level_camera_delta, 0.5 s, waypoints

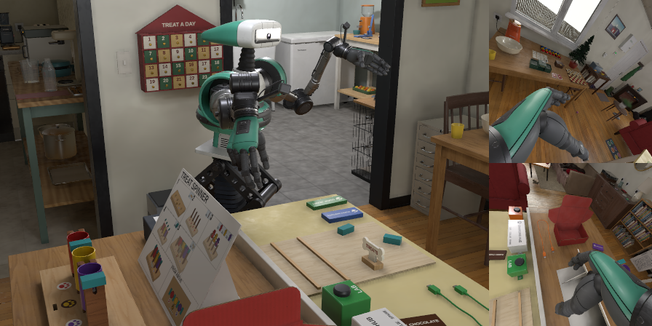R 32 457 1257, 27 96 8, -30 16 -94, 79, tips 15 0 125, 24 94 126, 6 94 125, -10 40 66, -21 39 59. L 516 371 2255, 26 38 -89, -94 -12 -32, 96, tips 15 12 123, 21 -106 124, 4 -106 125, -13 -107 122, -28 -104 102. Base. Camera 1592, 0 32 95, 100 1 0

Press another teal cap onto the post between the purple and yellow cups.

R499501499500500500499t500499500i500501500m500500500r500500500l500500500 L498499499 B566561496
